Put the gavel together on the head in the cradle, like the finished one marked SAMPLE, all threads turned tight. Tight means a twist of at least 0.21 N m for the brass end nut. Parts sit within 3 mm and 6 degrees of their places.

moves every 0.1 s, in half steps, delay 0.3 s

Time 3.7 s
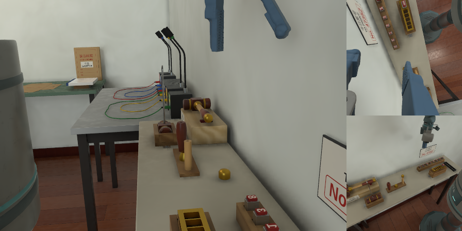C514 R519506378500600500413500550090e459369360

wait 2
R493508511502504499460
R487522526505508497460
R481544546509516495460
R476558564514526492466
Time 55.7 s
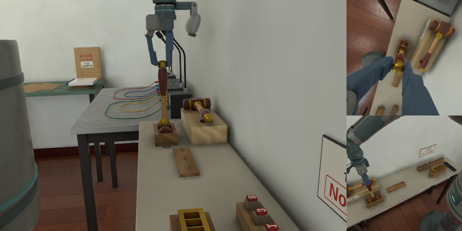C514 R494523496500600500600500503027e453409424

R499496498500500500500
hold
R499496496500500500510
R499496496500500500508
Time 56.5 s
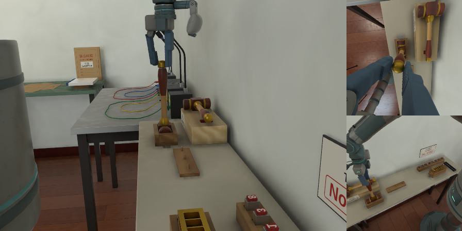C514 R494523494500600500595500470034e453408424

R503498510500404500500
R502496512500380500500
R496496514500376500500
R489496512500374502500
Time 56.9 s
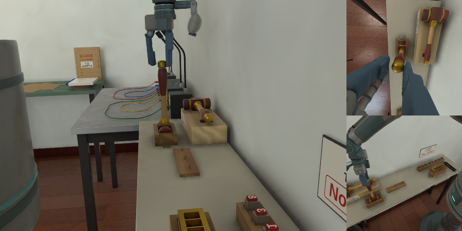C514 R494523495500600500600500493036e453408424

R486498511499374502500
R485498508502376501500
R482498503501376502500
R480496500501374502500
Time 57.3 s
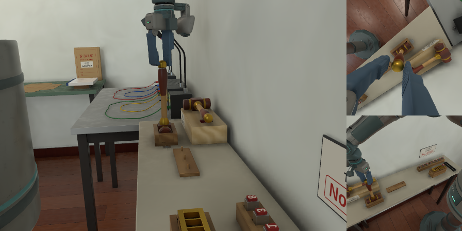C514 R494522498500600499568500573036e453410425

R481498496500374500500
R482496494500374500500
R485496488500376502500
R486496484499376502500
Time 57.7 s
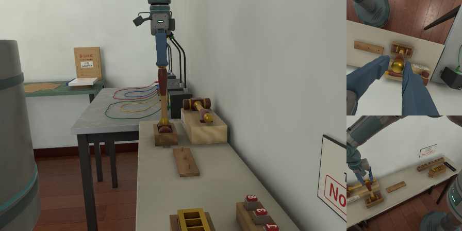C514 R490523500500600500486500599036e451410426

R488498483499376502500
R493498480500374500500
R497498479501374502500
R502496479500374502500
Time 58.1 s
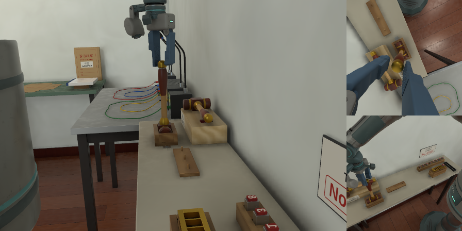C514 R487523497500600500414501551036e449407425

R504498480498376502500
R508496484498376500500
R510498485500374500500
R513496487500374500500
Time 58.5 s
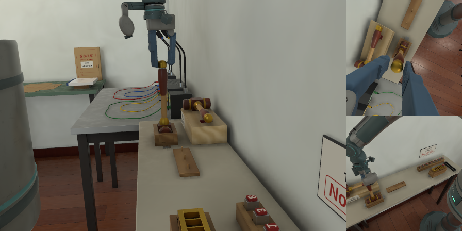C514 R487523494500600500407500464036e449404424

R515496491498374501500
R517496494500376500500
R516498499500376500500
R514498504500374500500
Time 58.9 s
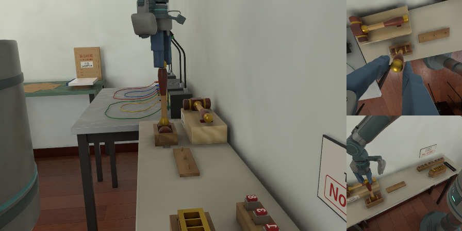C514 R489522491500600500470500405036e450403422

R510498509500382500500
R506498505500424500500
R502498501500470500500
hold
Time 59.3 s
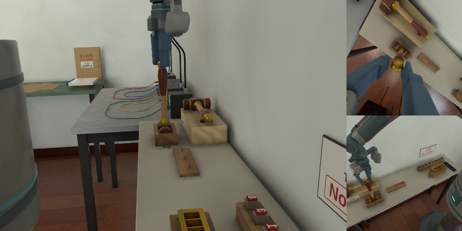C514 R493522492500600500555500417036e452405422

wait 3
R499496499500500500485
hold
hold
R499498496
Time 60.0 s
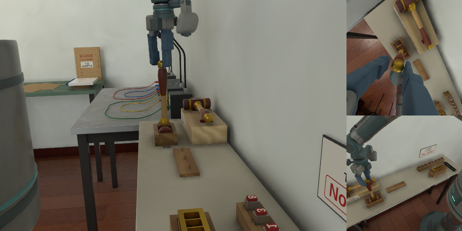C514 R493523493500600500573500431036e453406423

hold
R499498496500500500492
R496498496500528500500
R490498496500576500500
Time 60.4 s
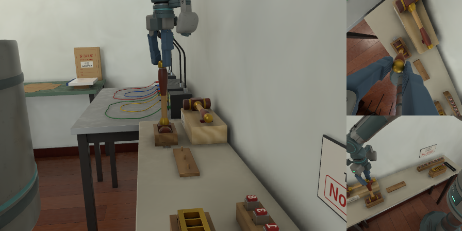C514 R493522493500600500573499431028e453406423

R486498495500610500500
R484498495500622500500
R484498496503626499500
R484498500502626500500
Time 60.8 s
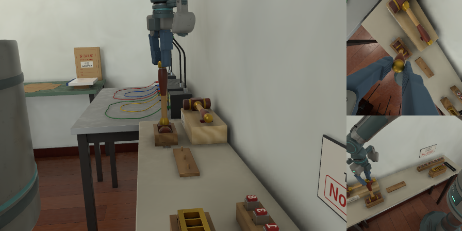C514 R493522492500600499555499416028e452405423

R484498503502626500500
R486498509502626499500
R489498509502626499500
R491498511501624499500
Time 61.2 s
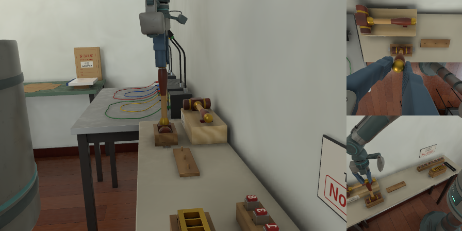C514 R490522492500600499470500405028e451404423

R495498511501624498500
R500498513501626498500
R502498512502626498500
R505498512502626496500
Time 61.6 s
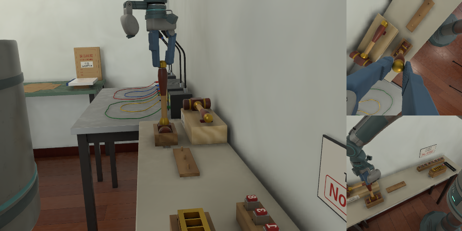C514 R487522494500600499407499464028e450405424

R508498510501626496500
R511498507501626497500
R514498503500624497500
R514498500499624497500
